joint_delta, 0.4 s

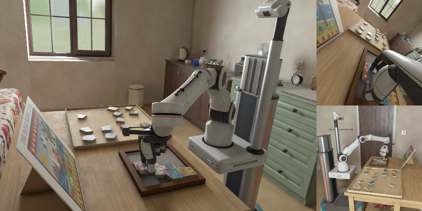R joints -37 45 57 -77 136 86, 605 269 48, -1 -3 -100, -20 -98 3, 26, tips 24 34 155, 24 100 157, 9 64 89, -14 60 80, -31 59 72. Torso joints 324. Base. Camera 931 988 529, -42 -86 -30, -90 43 7

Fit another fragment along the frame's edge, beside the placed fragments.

R500500511513482524485t501513496i501490496m500500500r500500500l501499501 B500500500
